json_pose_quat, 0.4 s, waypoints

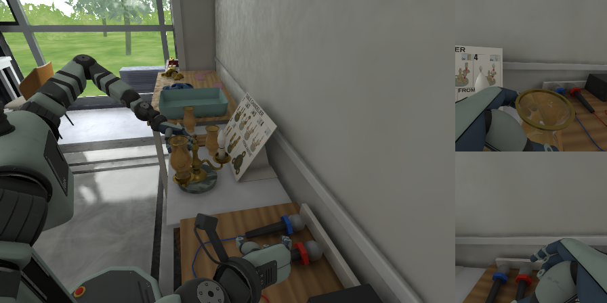R 457 -419 287, 41 72 -57, 87 -49 1, 47, tips 12 -1 104, 12 79 105, 5 37 62, -9 34 55. L 456 40 232, -15 -81 -57, -98 20 -2, 53, tips 13 -5 105, 20 -70 106, 5 -72 105, -8 -36 46. Base. Camera 273 -600 648, 42 72 -55, 87 -50 1
{"right": {"position": [0.457, -0.419, 0.287], "rotation": [0.233, -0.764, -0.447, -0.403], "gripper": 0.047, "thumb": [0.012, -0.001, 0.104], "index": [0.012, 0.079, 0.105], "middle": [0.005, 0.037, 0.062], "ring": [-0.009, 0.034, 0.055]}, "left": {"position": [0.456, 0.040, 0.232], "rotation": [0.355, 0.557, -0.689, 0.300], "gripper": 0.053, "thumb": [0.013, -0.005, 0.105], "index": [0.020, -0.070, 0.106], "middle": [0.005, -0.072, 0.105], "ring": [-0.008, -0.036, 0.046]}, "base": [0.000, 0.000, 0.000]}

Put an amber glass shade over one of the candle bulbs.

{"right": {"position": [0.458, -0.419, 0.287], "rotation": [0.232, -0.764, -0.447, -0.402], "thumb": [0.012, -0.002, 0.104], "index": [0.012, 0.080, 0.105]}, "left": {"position": [0.455, 0.041, 0.217], "rotation": [0.353, 0.557, -0.690, 0.300], "gripper": 0.039, "thumb": [0.013, -0.016, 0.105], "index": [0.020, -0.067, 0.106], "middle": [0.005, -0.065, 0.105]}}
